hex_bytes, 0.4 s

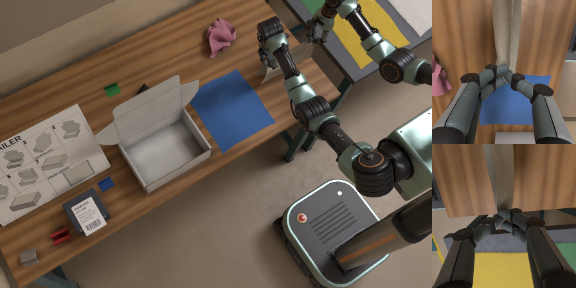R 470 1523 1064, -13 99 -8, -51 0 86, 0, tips 0 -11 144, 12 0 146, -12 2 145. L 288 1522 950, 13 99 8, 51 0 -86, 0, tips 0 8 144, 12 -1 145, -12 -2 145. Base. Camera 2476, 6 93 37, 100 -6 0

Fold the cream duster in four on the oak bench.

7EA7498977FF80D7B8FFF8008008008008008008008008007E68C58938098007B6FFF800800800800800800800800800800800800
